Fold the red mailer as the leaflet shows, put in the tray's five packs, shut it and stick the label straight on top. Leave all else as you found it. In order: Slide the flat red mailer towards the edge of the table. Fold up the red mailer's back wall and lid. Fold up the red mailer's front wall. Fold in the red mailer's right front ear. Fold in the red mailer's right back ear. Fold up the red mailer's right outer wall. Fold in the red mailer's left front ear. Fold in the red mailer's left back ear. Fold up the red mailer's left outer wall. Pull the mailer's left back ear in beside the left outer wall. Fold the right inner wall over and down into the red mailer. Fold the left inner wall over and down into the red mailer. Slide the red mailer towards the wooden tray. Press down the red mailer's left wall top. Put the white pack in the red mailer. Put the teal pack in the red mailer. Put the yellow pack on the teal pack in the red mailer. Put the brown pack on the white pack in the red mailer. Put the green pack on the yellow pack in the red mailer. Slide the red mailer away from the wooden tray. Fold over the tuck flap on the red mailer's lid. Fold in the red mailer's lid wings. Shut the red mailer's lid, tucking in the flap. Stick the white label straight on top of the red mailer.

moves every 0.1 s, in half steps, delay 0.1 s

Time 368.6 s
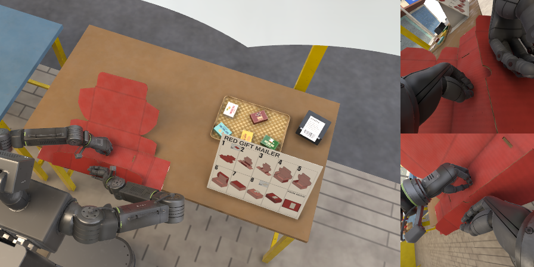C563 R399919422404506529523575562006t513532605i518546605m504555607r489547602l477549592e490862363 L410931448500600500400500491001t511467604i518455605m504454605r490453602l477451591e315876435

R488496460547502490500m499503501e482558416 Lt505507502i500497501
R486502460547502490500m499499500 Lt506506502
R485508458545504490500m499496500
R485514456545504490500m500494499 Lt506507502i500496501
R482516453545504490500m500494499
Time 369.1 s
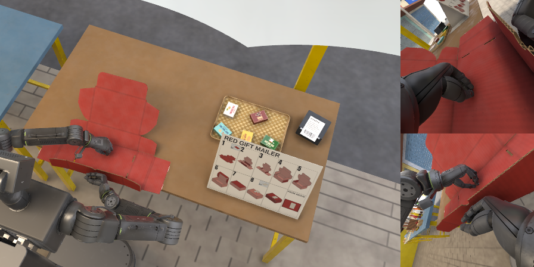C563 R396919413405504532530548582006t512532604i518546605m503555607r489547602l477549592e486873346 L410931448500600500400500491001t511467604i518455605m504454605r490453602l477451591e315876435

R483514459537502492500m501494499 Lm499499500
R489510474524500496500m500495499 Lt507507502
R495504489
Rm500498499 Li500496501
hold
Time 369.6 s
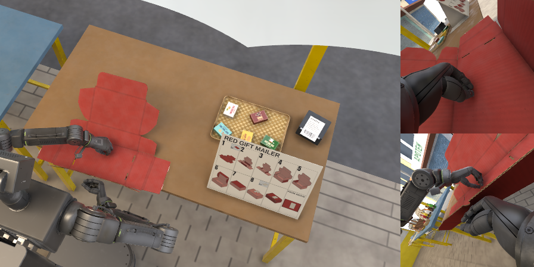C563 R394921407406501534532529590003t512532605i518546605m503548606r489547602l477549592e482879339 L410931448500600500400500491001t512467604i518454605m503453605r490453602l477451591e315876435

hold
hold
Lt507508502
R498500499
hold
hold
Lt508508502
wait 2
R517498494507500486500
R534496489511498472500 Li500496501
R547494484517498463500 Lt508509502
R549494483517498461500
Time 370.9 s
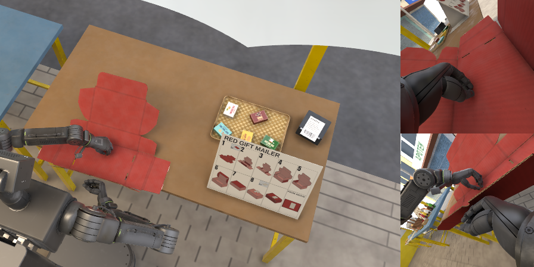C563 R396921407406506533534524591002t512532605i518546605m503547605r489547602l477549592e484877338 L410931448500600501400500491002t512468604i518453605m503453605r490453602l477451591e315876435

R549494483518498458500
R549492483518498458500
R549494483518498458500
R549494483518498458500
R549494483516498459500
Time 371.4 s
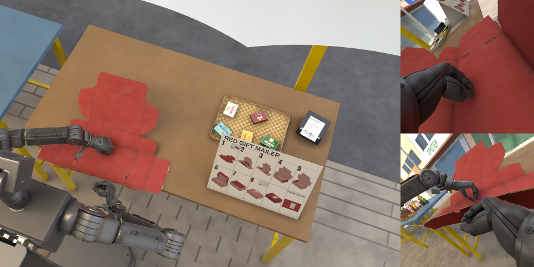C563 R407920403411530534536501593002t512532605i518546605m503547605r489547602l477549592e489869332 L411931448500600501400500491002t513468604i518453605m503453605r490453602l477451591e315876435

R547494482516496459500
R547494482517496461500
R547494482519496460500
R547496484519498460500
R545496484518498458500
